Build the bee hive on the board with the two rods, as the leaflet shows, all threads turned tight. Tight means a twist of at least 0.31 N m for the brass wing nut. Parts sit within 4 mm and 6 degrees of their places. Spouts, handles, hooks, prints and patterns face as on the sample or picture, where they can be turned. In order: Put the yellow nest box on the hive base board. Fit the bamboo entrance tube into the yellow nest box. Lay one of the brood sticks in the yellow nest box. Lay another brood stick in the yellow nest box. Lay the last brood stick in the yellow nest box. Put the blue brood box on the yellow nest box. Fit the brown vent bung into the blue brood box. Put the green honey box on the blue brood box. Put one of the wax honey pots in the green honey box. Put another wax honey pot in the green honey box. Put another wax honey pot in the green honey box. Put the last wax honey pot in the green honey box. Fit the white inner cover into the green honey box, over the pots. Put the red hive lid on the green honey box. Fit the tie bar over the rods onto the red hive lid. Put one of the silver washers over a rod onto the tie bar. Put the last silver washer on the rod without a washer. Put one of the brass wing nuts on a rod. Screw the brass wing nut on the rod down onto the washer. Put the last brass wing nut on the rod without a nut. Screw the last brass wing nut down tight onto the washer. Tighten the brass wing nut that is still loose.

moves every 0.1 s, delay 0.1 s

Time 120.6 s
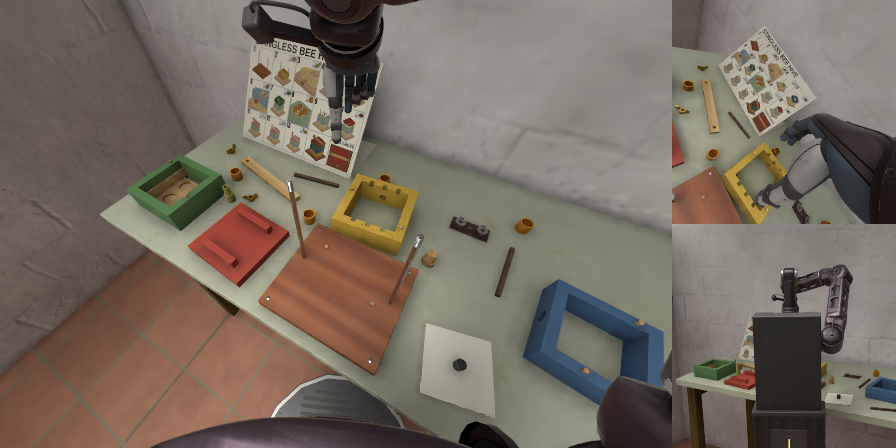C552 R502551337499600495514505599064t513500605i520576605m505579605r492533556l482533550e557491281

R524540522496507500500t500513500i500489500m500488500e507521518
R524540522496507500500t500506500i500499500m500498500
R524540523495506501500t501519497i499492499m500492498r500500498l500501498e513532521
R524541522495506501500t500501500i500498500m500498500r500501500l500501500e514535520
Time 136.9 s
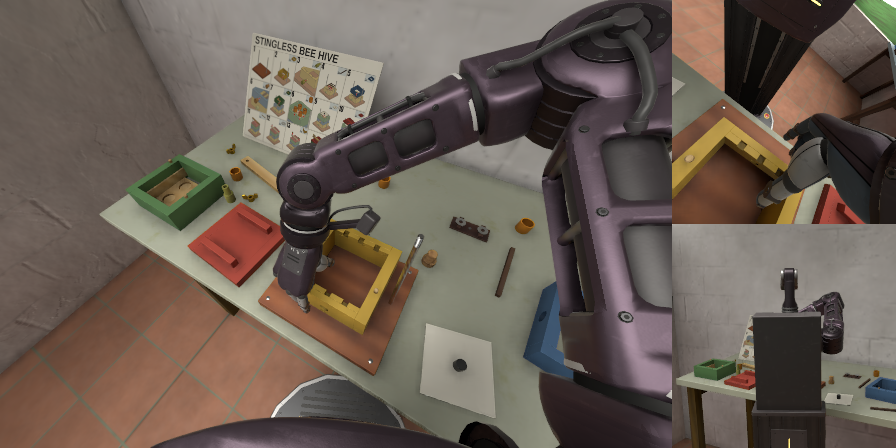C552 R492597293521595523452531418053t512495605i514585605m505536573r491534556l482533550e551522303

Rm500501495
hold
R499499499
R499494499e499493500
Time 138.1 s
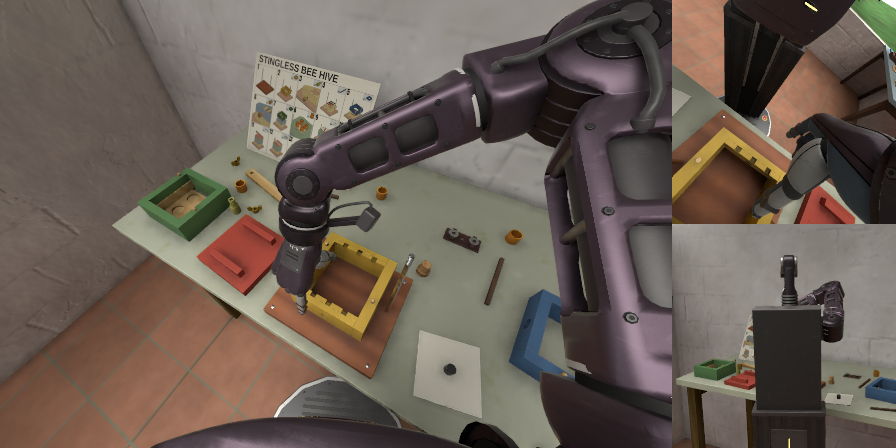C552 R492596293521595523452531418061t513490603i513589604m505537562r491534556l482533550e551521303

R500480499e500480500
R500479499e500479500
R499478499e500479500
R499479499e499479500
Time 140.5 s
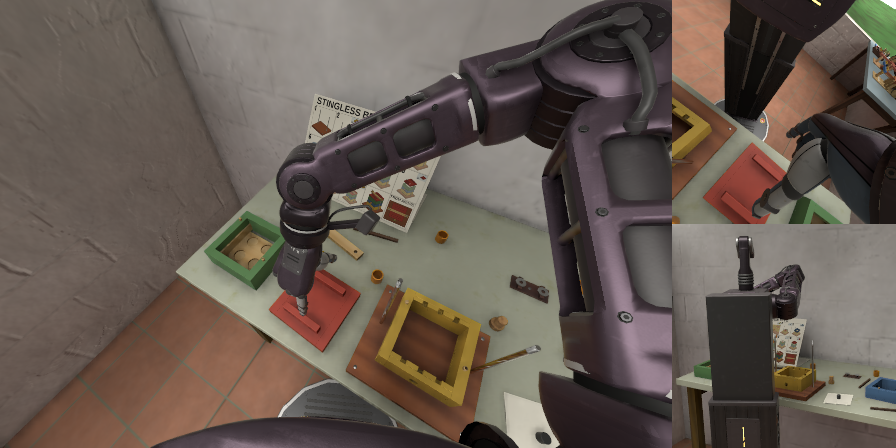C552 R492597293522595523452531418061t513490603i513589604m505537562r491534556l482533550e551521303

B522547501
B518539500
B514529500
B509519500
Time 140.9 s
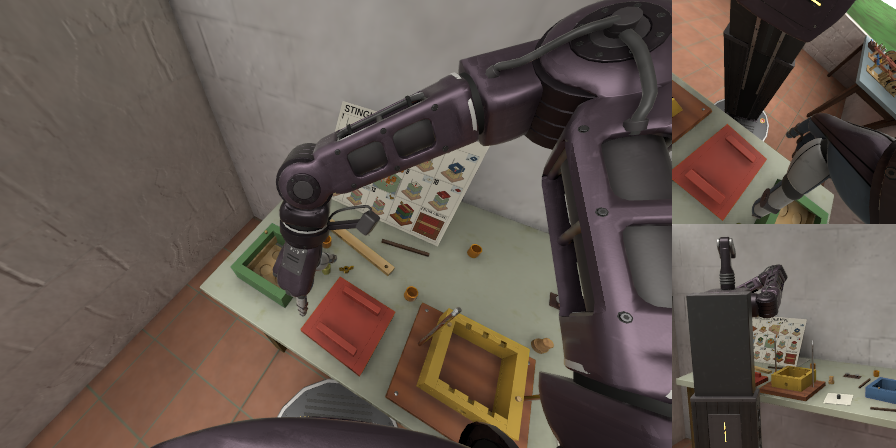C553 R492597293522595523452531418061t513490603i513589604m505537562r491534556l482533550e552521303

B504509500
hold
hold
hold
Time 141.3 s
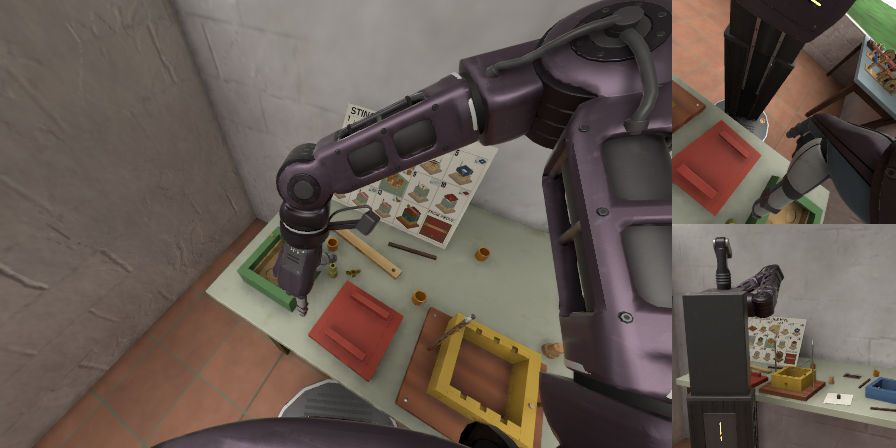C552 R492597293521595523452531418061t513490603i513589604m505537562r491534556l482533550e551521303

hold
hold
hold
hold
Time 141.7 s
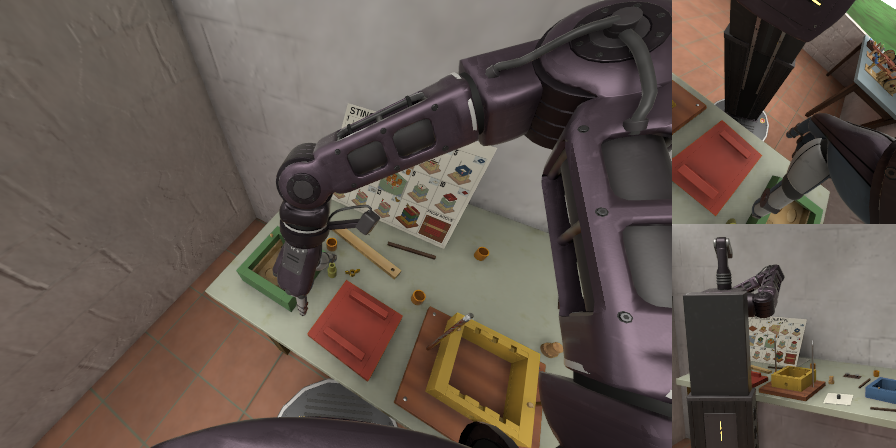C552 R492597293522595523452531418061t513490603i513589604m505537562r491534556l482533550e551521303

hold
hold
R500501500500501499500
R501502502501504498500
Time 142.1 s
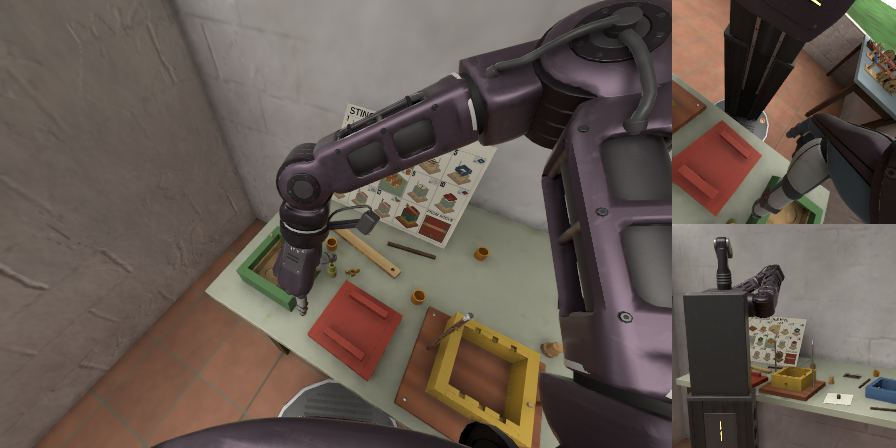C552 R492597293522595523452531418061t513490603i513589604m505537562r491534556l482533550e551521303

R503504504502507497500e503503501
R504506505503511497500e505505501
R506508507504514496500e505506501
R507509508505517495500e505506501
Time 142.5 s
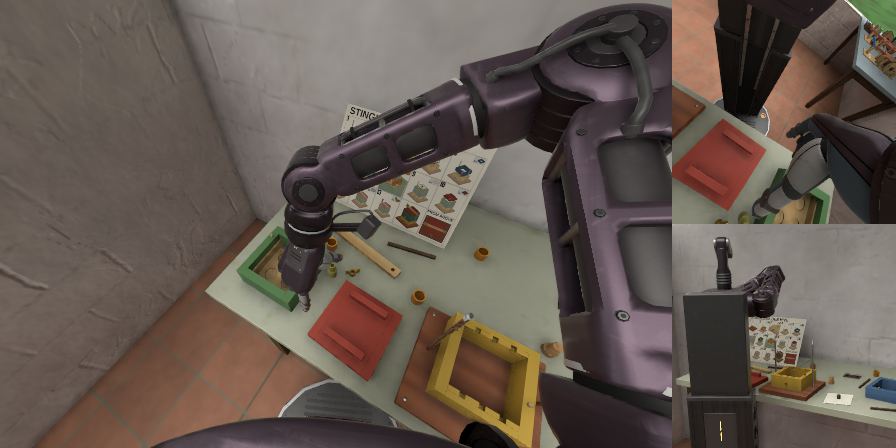C552 R494600296530593523442536427061t513490603i513589604m505537562r491534556l482533550e552523304

R508511510506520494500e506508502
R509513511507523494500e506509502
R509514512507526495500e507511502
R509514513508528496500e508511501
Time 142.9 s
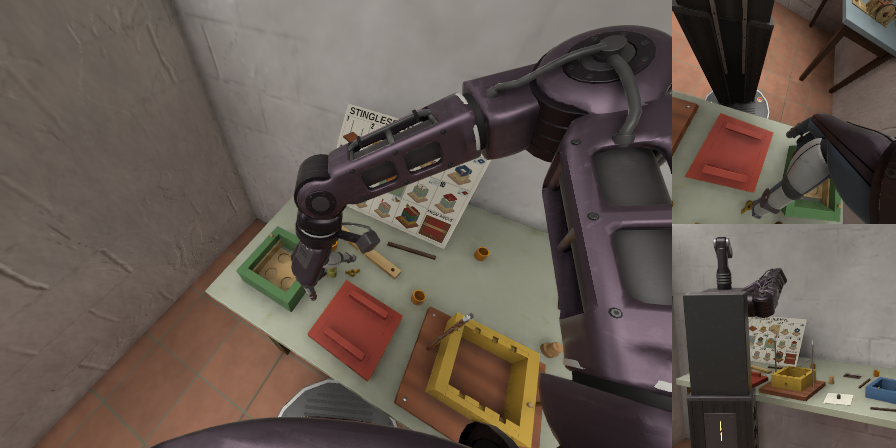C552 R498605300542588520427546449061t513490603i513589604m505537562r491534556l482533550e554526304

R509516514509530497500e508511501
R508516514509532498500e508512501
R507517514510535500500e509513501
R506517515510536502500e510512500
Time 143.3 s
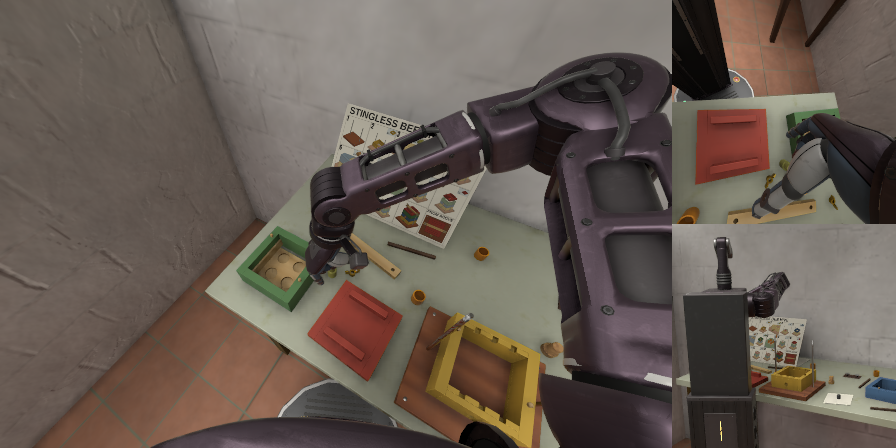C552 R502611306552585509416553491061t513490603i513589604m505537562r491534556l482533550e557531305

R505517514510536504500e511513500
R504517515510537506500e510515500
R503517515510537509500e511515499
R502516515510536511500e509514499
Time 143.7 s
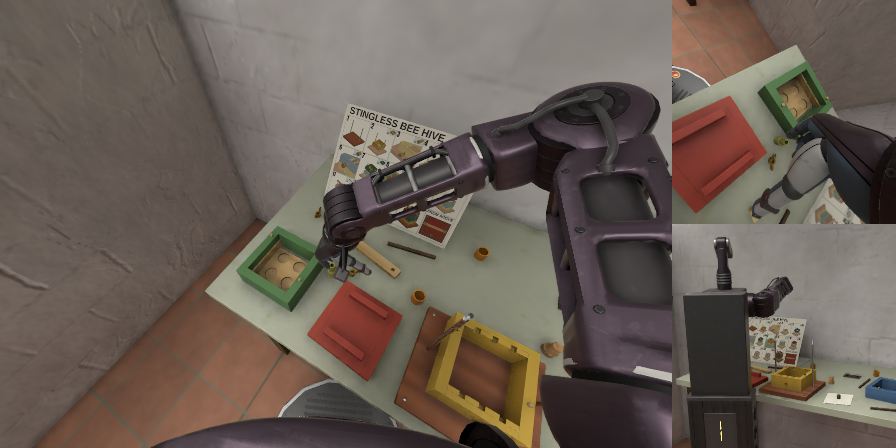C552 R504619313545589493423542548061t513490603i513589604m505537562r491534556l482533550e562538305

R500514514510535513500e509514499
R499512514509534515500e510514498
R498512513508532517500e511516497
R498510513507530518500e510514497
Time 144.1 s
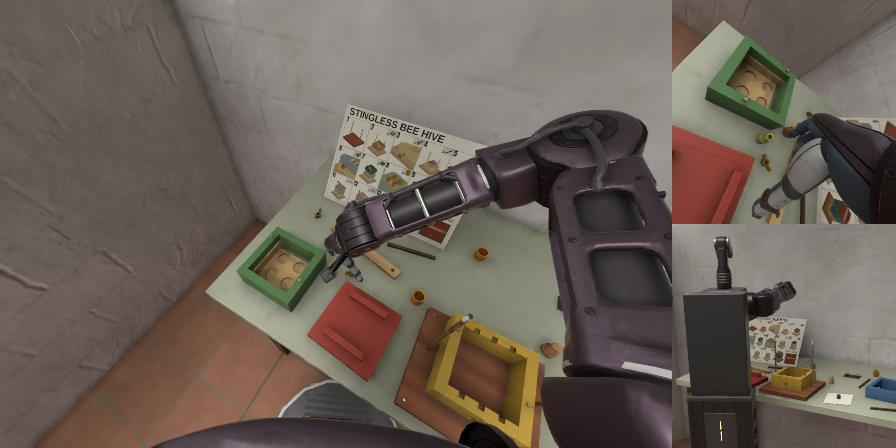C552 R504625319520597488450520584061t513490603i513589604m505537562r491534556l482533550e566544304

R497507511506528518500e509513498
R497506510505526519500e507512498
R497504508505523519500
R497502507504521518500e506510497
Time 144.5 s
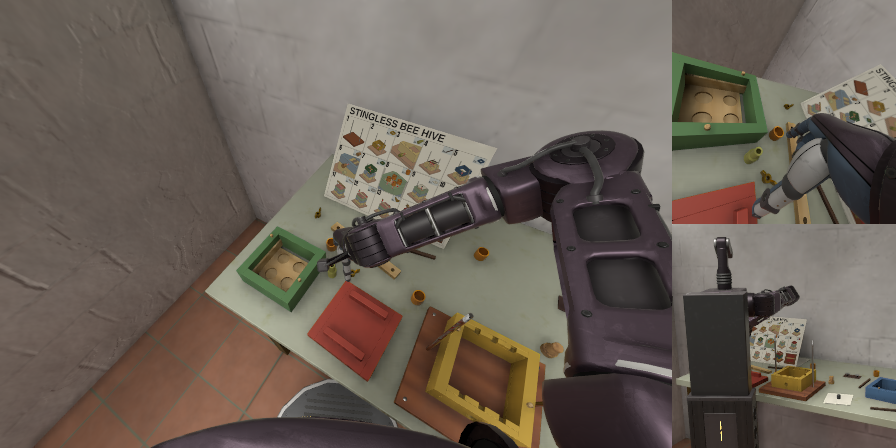C552 R502628323493599492478506597061t513490603i513589604m505537562r491534556l482533550e569548303

R497502506503519517500e504507498
R496501505502515515500e504506498
R497501503501513514500e504506498
R498499502501511512500e503505498
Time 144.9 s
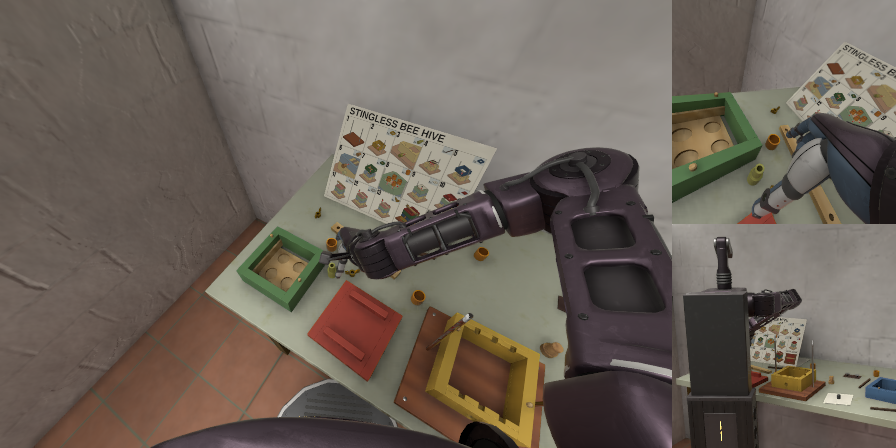C552 R500629326469595501502500600061t513490603i513589604m505537562r491534556l482533550e572553302

R498499502501508509500e504505498
R498499501501506507500e503505498
hold
R499500499500501502500
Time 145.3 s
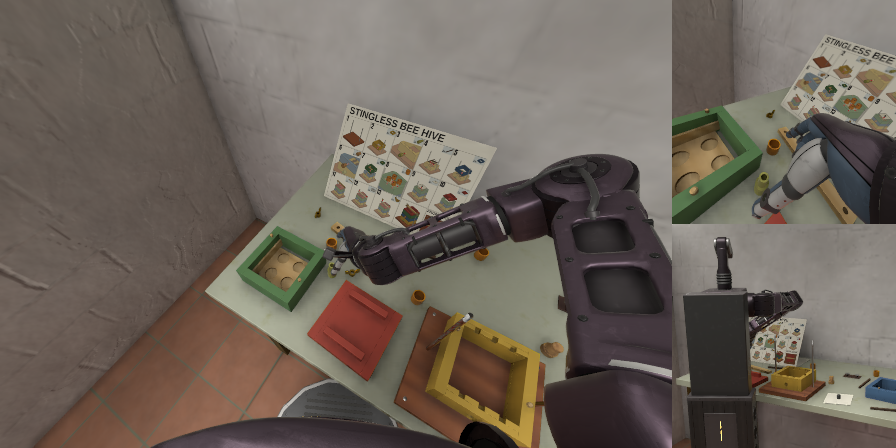C552 R500628327457590506513500599061t513490603i513589604m505537562r491534556l482533550e573554301

hold
hold
hold
R498512499t499513501i499493501
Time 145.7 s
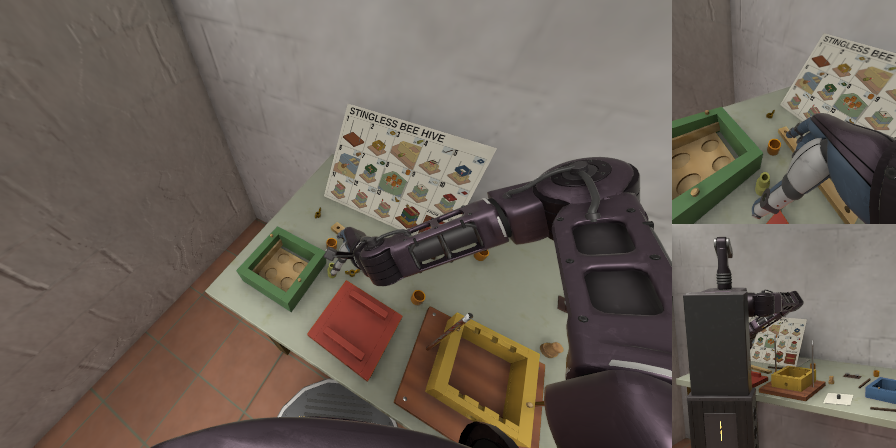C552 R500629327456590506513500599061t513490603i513589604m505537562r491534556l482533550e573555301

R498523499t499517501i499489501e500526496
R499527500i500487501e504534492
R500523500t500512500i500487500e504531491
R500519499i500487500
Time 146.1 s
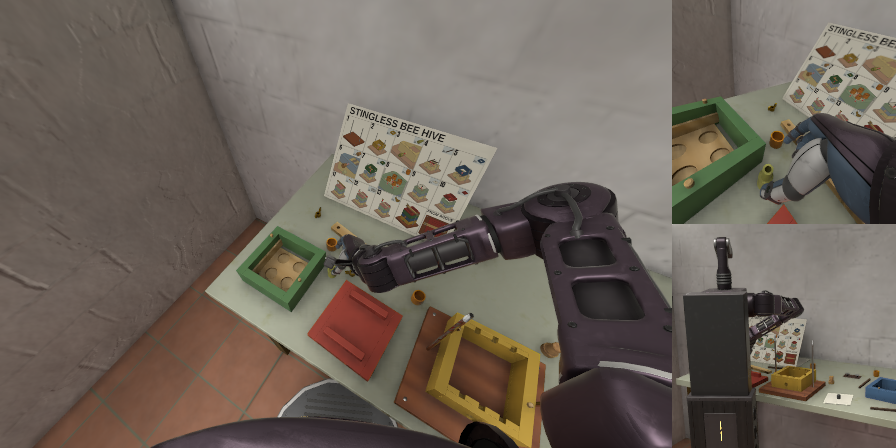C552 R500637327457590505513500599038t512506604i513576605m505537562r491534556l482533550e574563299

R499514499t500508500i500490500
R498509499t501508500i501496500r500500499
Rt500502500i500498500r501500500
R500501500t500503499i500493499r500500499
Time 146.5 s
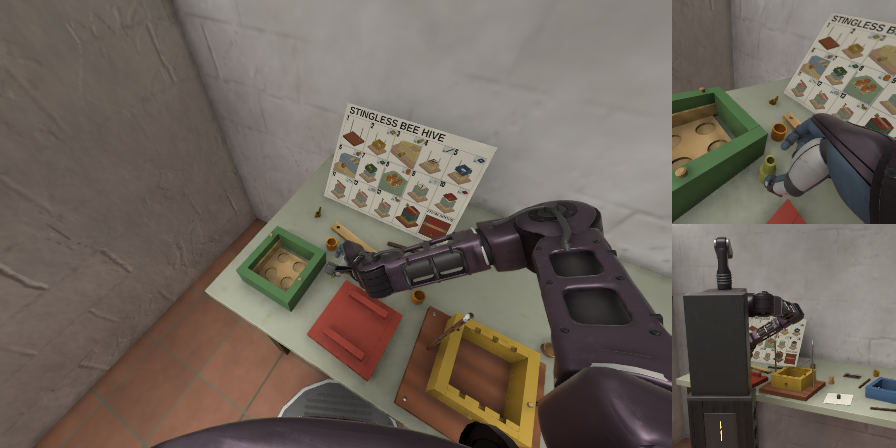C552 R499642327457590506513500599022t513516604i513565605m505537562r492534555l482533550e574570297

R500500500t501512498i501483497m500500497r500500498l501500498
Rt500499500i500501500m500499500r499500500l501500500
Rm500500501r500500501
Rl500500501
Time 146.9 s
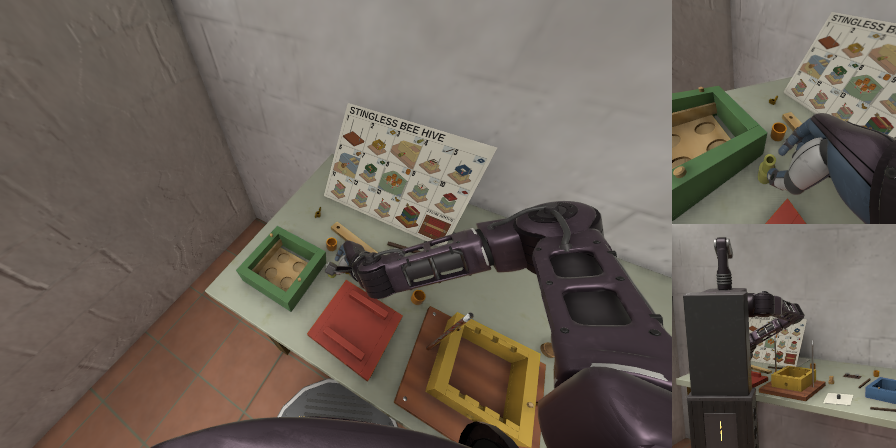C552 R500642327456590506513500599018t513518604i513561605m505536562r491534555l482533550e574570297

hold
R498501500
R496510500
R494519500
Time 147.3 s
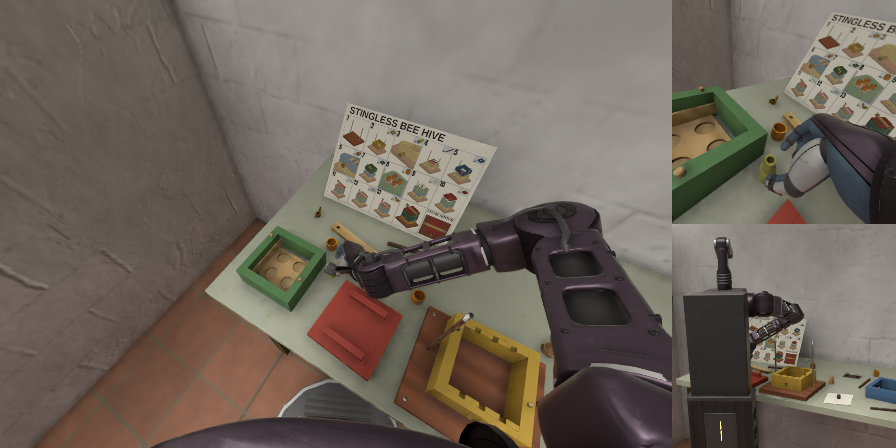C552 R499644327457590506513500599023t513515604i513564605m505537563r492534555l482533550e573571297

R494521500
R494518501e490513499
R495514500e492508500
R497510499e495507499
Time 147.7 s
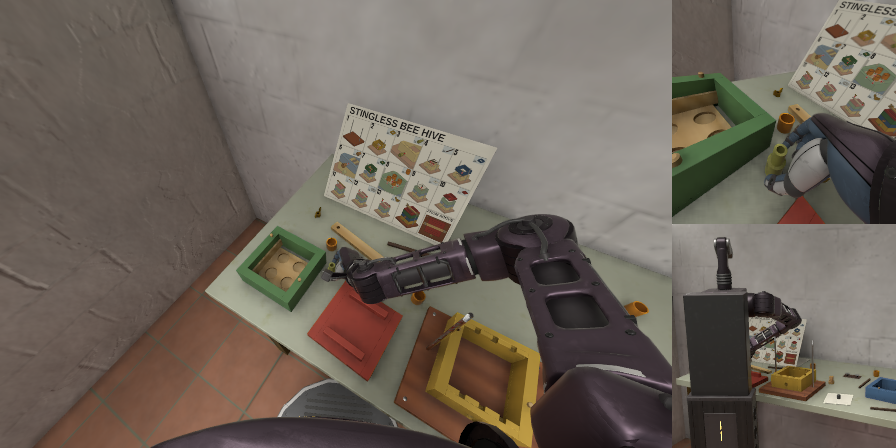C552 R497652328456590506513500599023t513515604i513564605m505537563r492534555l482533550e570577297

R498506499e496504500
Re498502500
hold
R499500500
hold
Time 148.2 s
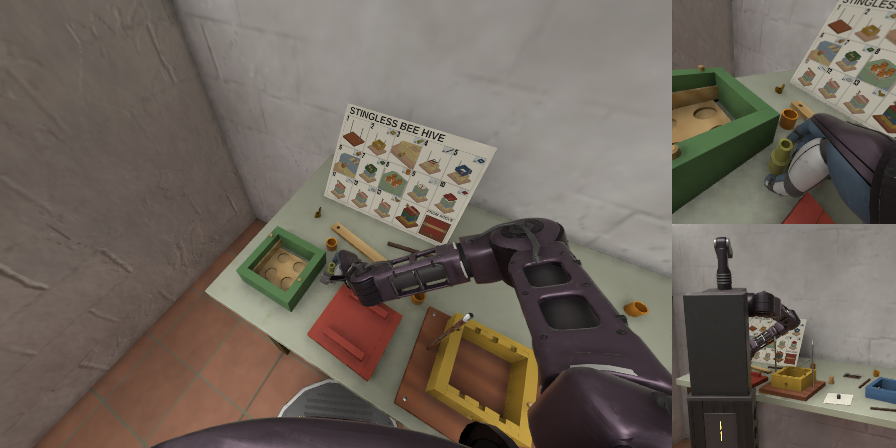C552 R497654328456590506513500599023t513515604i513564605m505537563r492534555l482533550e569578297

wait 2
Rt500512500i500489500
hold
Rt500508500i500491500
Rt501505499i501496499m500500499
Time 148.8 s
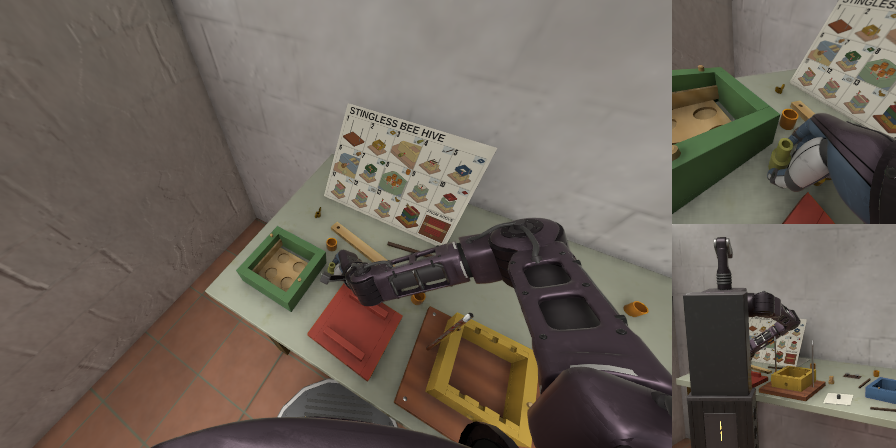C552 R497654328456590506513500599011t513523605i513557606m505537563r492534555l482533550e569578297

Rt501511497i502489497m500500497r500500498l500500498
Rt502517494i503484494l501500498
R500495499m500500497r500500497
R502485499500501499500t501517494i502483494m500500497l501500498
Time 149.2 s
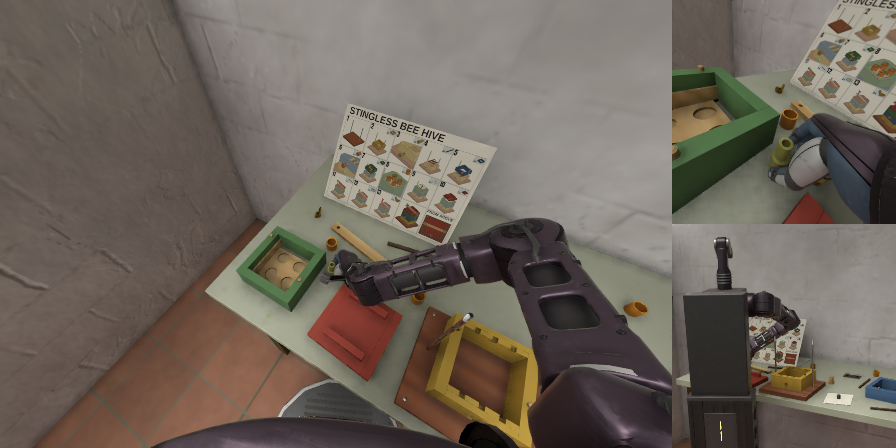C552 R497653328456590506513500599008t513525604i514555605m505537559r492534553l483533548e569578297

R508477499500501496500r500500498
R517475499500500493500t501517495m500500497r500500498l500500498e511473505
R529478499499501489500r500500498l500500498e515469503
R540481498498501486500e519469499
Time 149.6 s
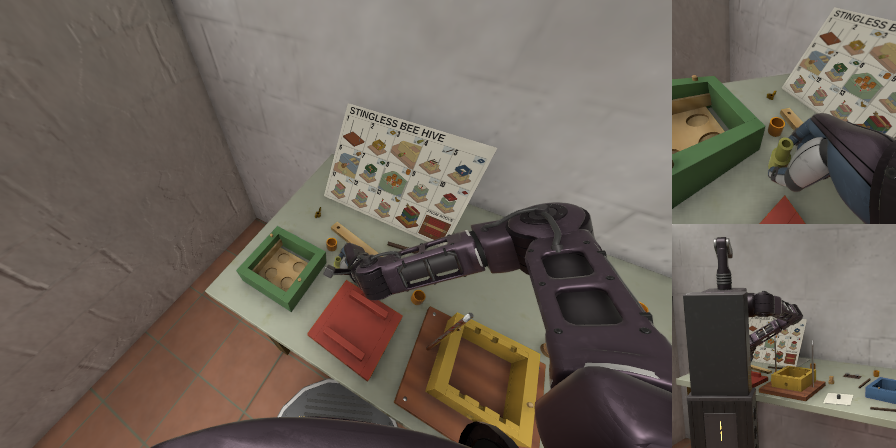C552 R503645327463593506514499599008t513525604i513555605m505537556r492534551l483533546e572571298

R548484497497501483500m500500498r500500498l500500498e525476492
R551486497497502482500
R551488498496502482500
R551490498496502482500m500501498r500501498l500501499e518475491
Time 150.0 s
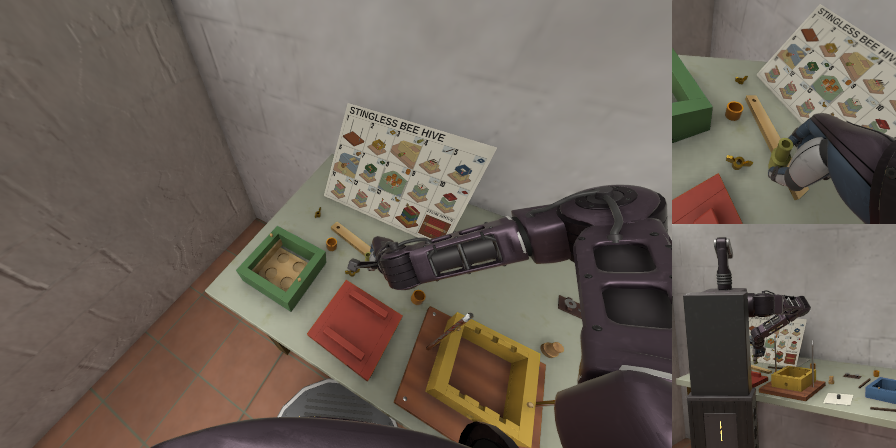C552 R524638327486599503517499599008t513525604i513555605m505537554r492534549l482533544e582560295

R552493498497502482500e515478491
R553496498497501481500e515485489
R553499498496501481500e518494485
R554500498496502481500
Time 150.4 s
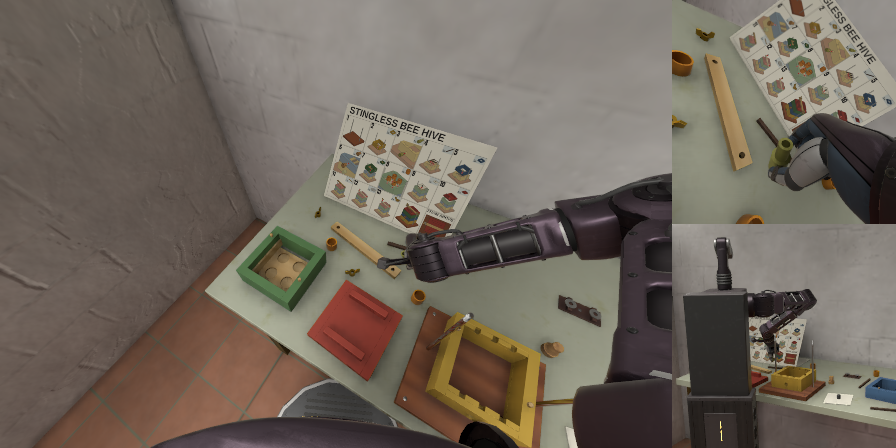C552 R547636326512599498518500598009t513525604i513555605m505538553r492535548l482534543e589552291

R554501497496502482500r499501499l500501500
R553501498497502482500
R552503498496502482500e513503486
R551507498496502481500
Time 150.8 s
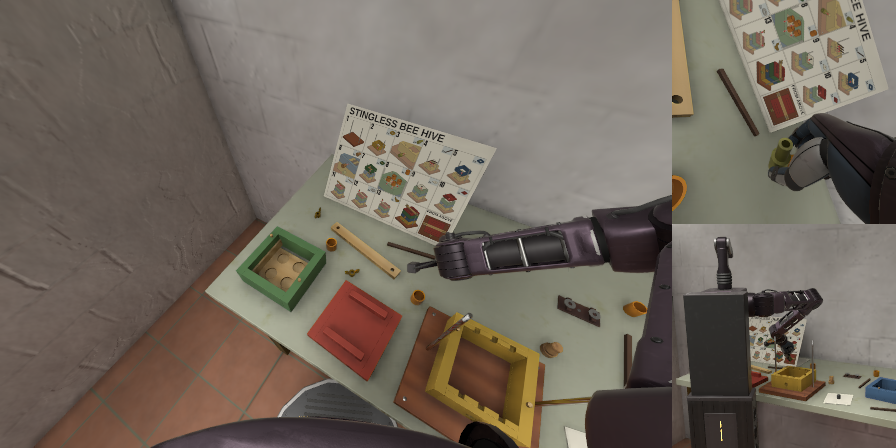C552 R570637325537593492521500598009t513525604i513555605m505538552r491535547l482535543e596551285

R551512498496501481500e509515488
R551515498496501482500e508519488
R551519497496502482500e506522489
R549520498496502482500e502524492
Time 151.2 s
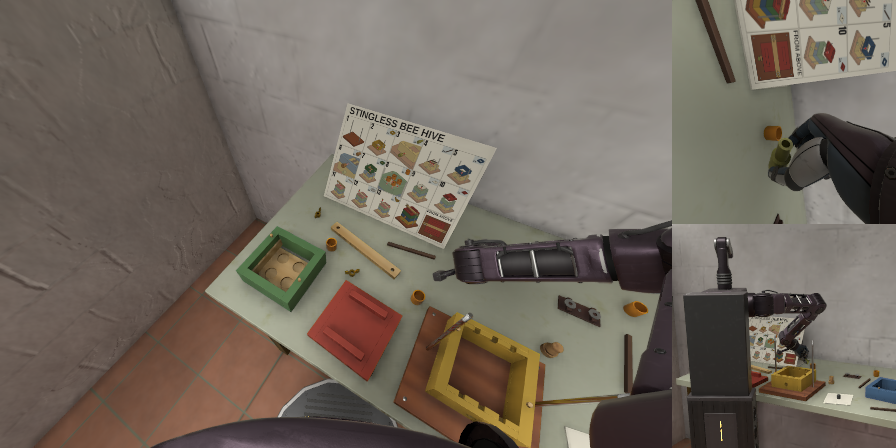C552 R593642324559579486523500597009t513525604i513555605m505538552r491535547l482535543e600556280

R544520499497501484500e500525493
R536519499497501487500e498524494
R525518498498501491500
R513516499499500494500
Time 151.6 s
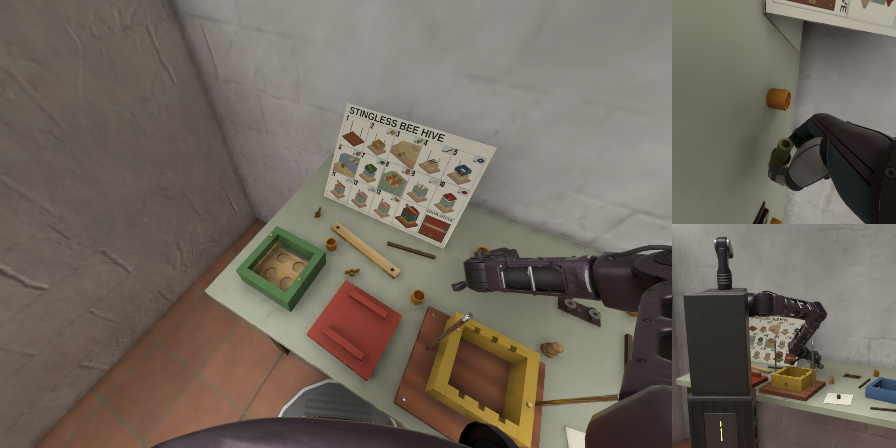C552 R611650324574564480526500597009t513525604i513555605m505538552r491535547l482535543e600566277

R505512500
R501506500
hold
R499500499
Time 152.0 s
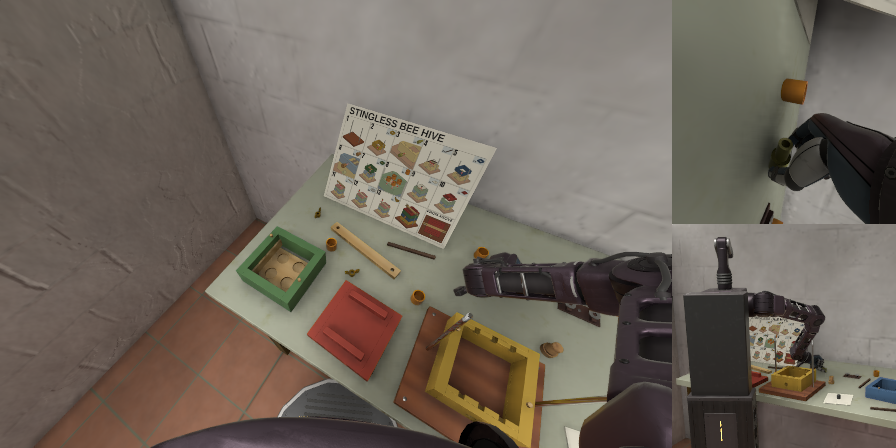C552 R614654324576561480525500597009t513525604i513555605m505538552r491535547l482535543e598571277

hold
hold
Rt501513496i501487496r500501500
Rt500505499i500496499r500501500
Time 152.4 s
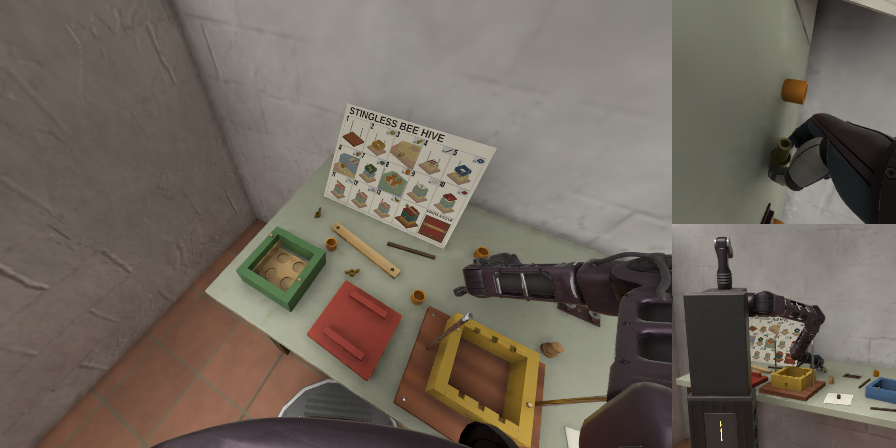C552 R614654324576561480525500597009t513525604i513555605m505538552r491535547l482535543e598571277

Rt500499500i500501500r500499500
Rt500497500i501503500r500499500
Rt500496500i501504500
hold
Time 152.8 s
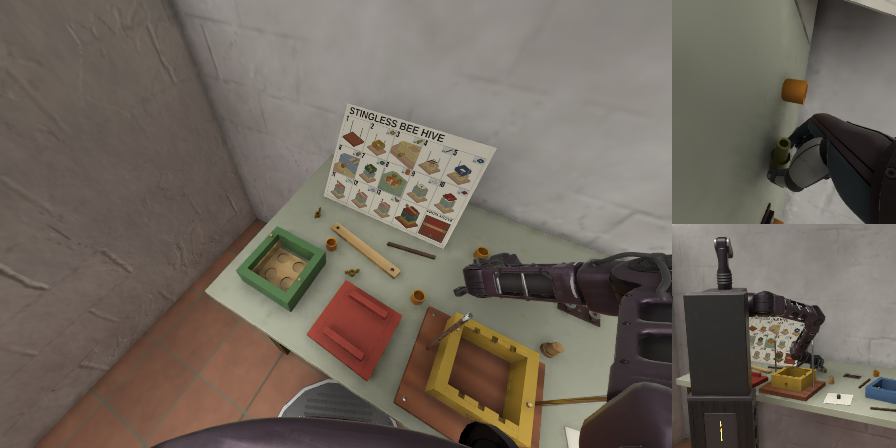C552 R614654324576562480525500597013t513522604i513558605m505538552r491535547l482535543e598571277

Rt500496500i500501500m500499502r500500501l500500501
Ri499500500m500500505l500499503
R499499499500500501500i499500500m500500505r500499505l500499502
R499499499502500507500i500501500m500500505r500499504l501499504
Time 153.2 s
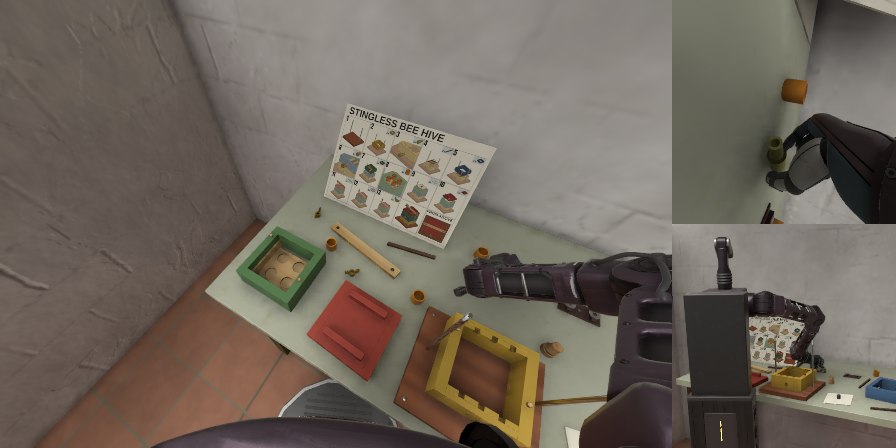C552 R614654324576562480525500597017t513518604i513560605m505537556r491535548l481534545e598571277

R500498499504500514500i500501500m500500504l500500503e516494481
R502497499505500518500m500499504r500500502
R503497499505500518500l500500501
R502497499505500519500r500500502l501500501
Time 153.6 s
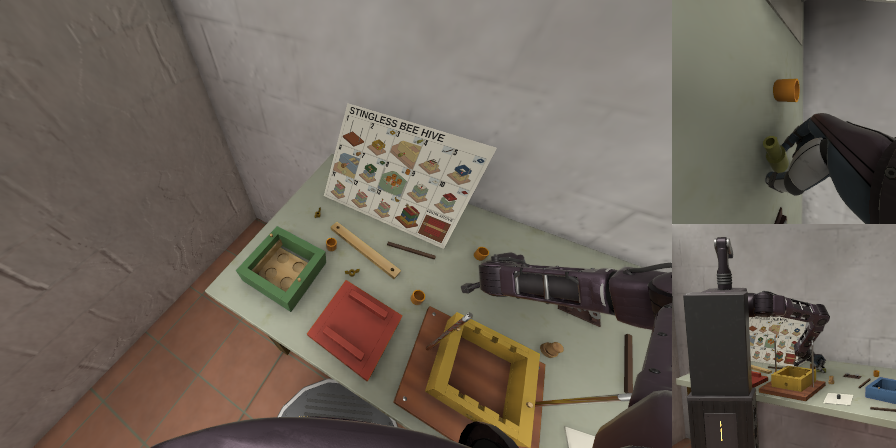C552 R614654324562576484525500597018t513518604i513561605m505537561r491534553l481534548e603568272

R501497499505500519500m500500501
R501498499506500519500r500500502
R502498499506500518500l500499501
R502499498505500518500
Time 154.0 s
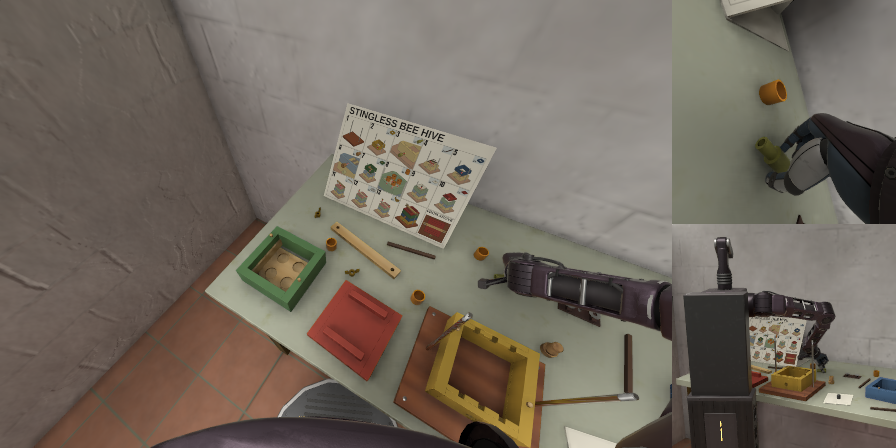C552 R615654323536593491525500597018t513518604i513561605m505536562r491534555l482533549e609564261

R502498499505500518500
R502498499505500519500
R502499499505500519500
R502499499505500519500
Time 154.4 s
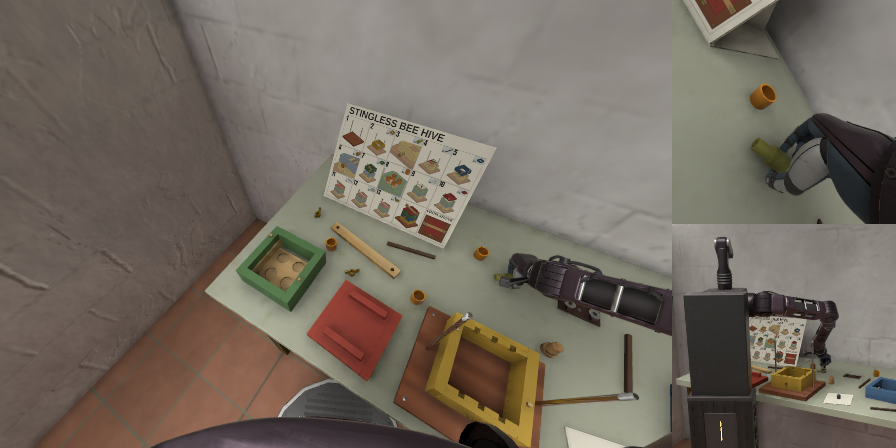C552 R615654323510600498526500597018t513518604i513561605m505536562r491534555l482533550e612562255

R502499499505500518500
R502500499505500518500
R502500499505500518500
R502499499505500517500
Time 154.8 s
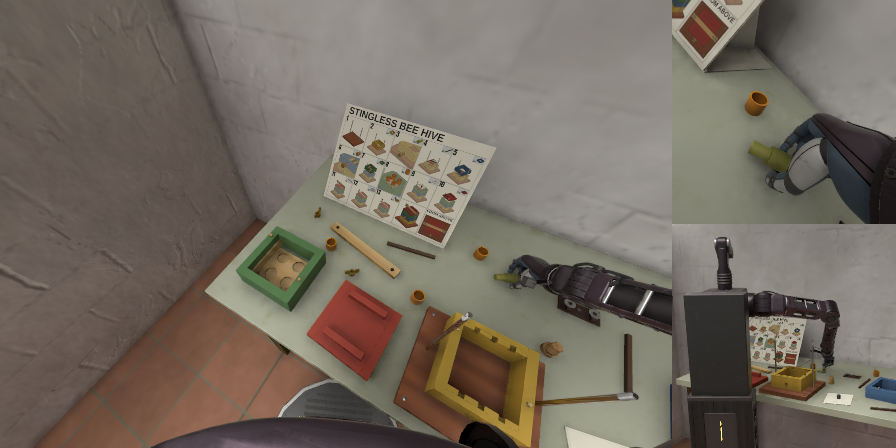C552 R615654323486599504526500597018t513518604i513561605m505536562r491534555l482533550e612561254

R501499500505500516500e497503507
R500499500503500511500
hold
hold
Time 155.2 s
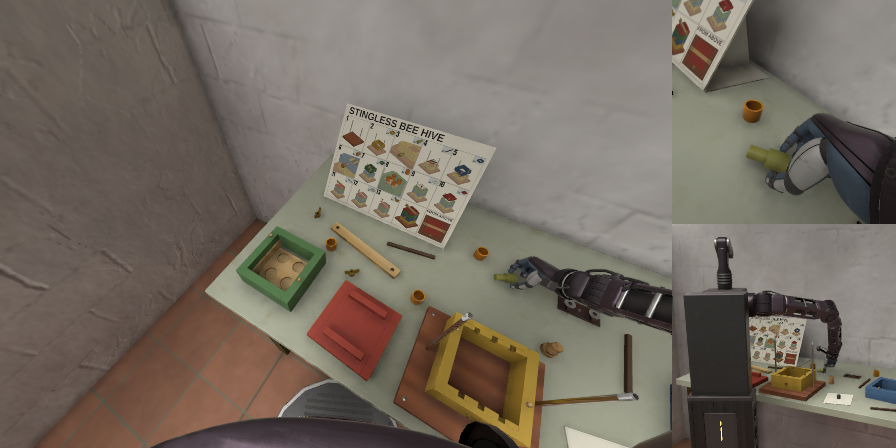C552 R615654323468594509526500597018t513518604i513561605m505536562r491534555l482533550e611562257

R499500499500500500500
hold
hold
hold
Rt500505500i500491500
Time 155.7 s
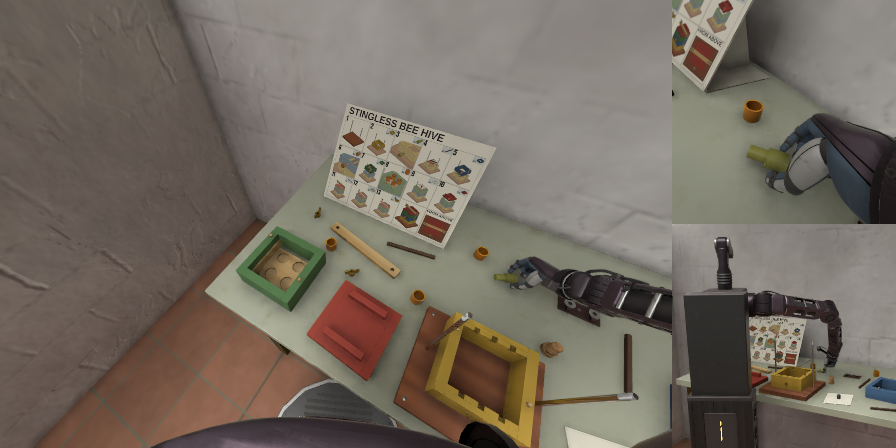C552 R615654323467594509526500597018t513518604i513561605m505536562r491534555l482533550e611562257

hold
Rt500505500i500496500
Rt500502500
Rt500507498i501493498m500500499
Rt501514496i502484495m500500497r500500498l501500498
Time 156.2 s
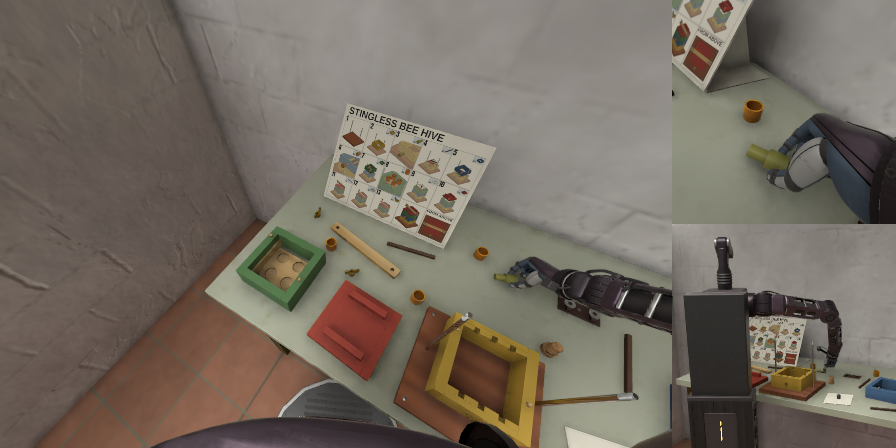C552 R615654323467594509526500597011t513522605i513555605m505536562r491534555l482533550e611562257

Rt502519493i504479492
Rt502519494m500500497r500500497
R499494500m500500497l501500498
R499484500i499480492r500500498e504490493
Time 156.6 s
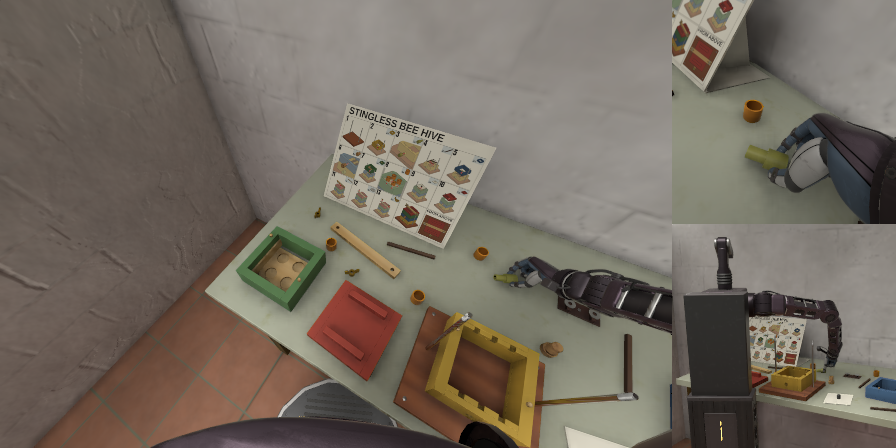C552 R615654323467594509526500597008t512524604i517553605m505536559r492534553l482533548e611562257

R500474503t504519494m500500497r500500498l500500498e505483493
R504469508e503479497
R508466516t504520493i504481493m500500497r500500498l500500498e500480506
R513466524e497484513
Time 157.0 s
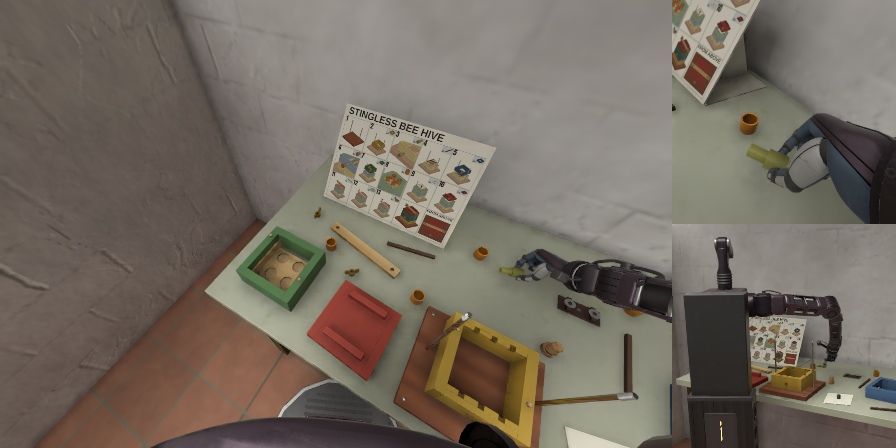C552 R616645325468594509526500597009t513523604i513552605m506537556r492534551l482533546e613555255

R516465531t502520493m500501498r500501498l500501498e494489520
R519466535e491496523
R515473529
R507487513500500500500
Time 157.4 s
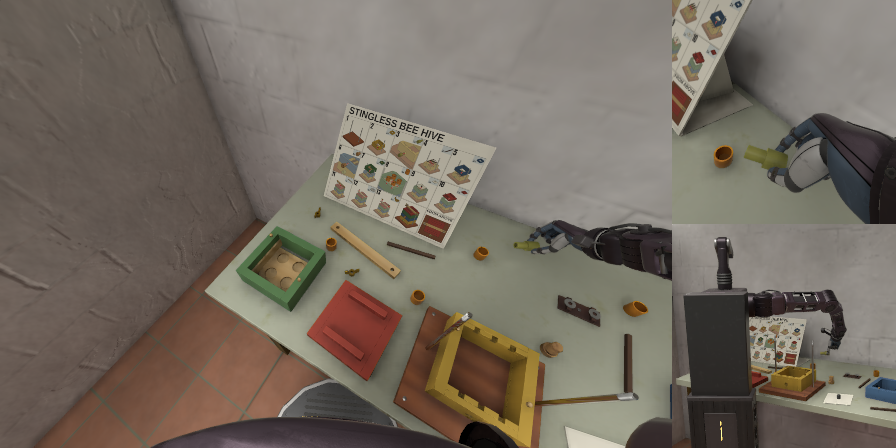C552 R623631337467594509526500597009t513524604i517553605m506537553r492534549l482534544e611550262

R501496503t504519494i499480492r500501499l500501499
hold
hold
B499501498
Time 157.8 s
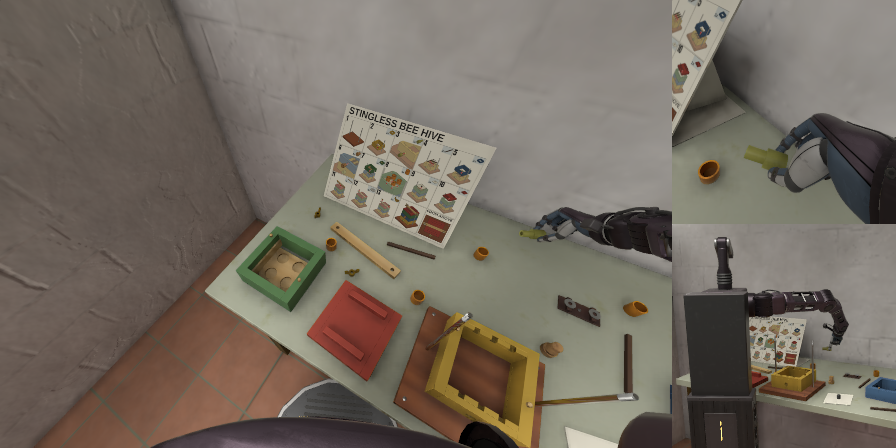C552 R625628341467594509525500597009t513523604i516553605m506538553r492535548l482535543e609550265

Rt504520493r500501499 B495505491
B489510480
B482516468
R497496496501500500500 B477522459
